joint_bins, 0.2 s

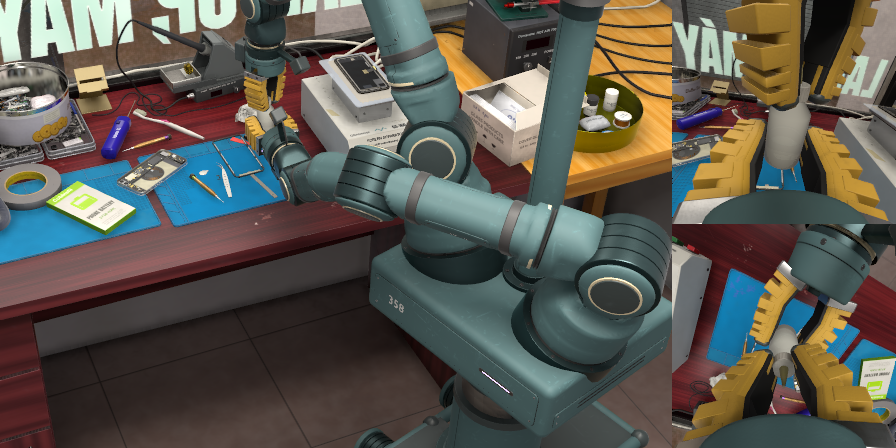R joints 51 5 -39 117 5 39 -22, 70 -601 972, 0 0 -100, 95 32 0, 13. L joints -59 100 35 69 131 38 -10, 71 -599 919, -31 -95 0, -95 31 0, 28. Torso joints 94. Camera 1129 789 2053, -53 -59 -62, -76 65 3

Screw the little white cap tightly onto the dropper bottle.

121 128 120 128 130 128 205 16 128 128 128 128 128 128 128 54 128
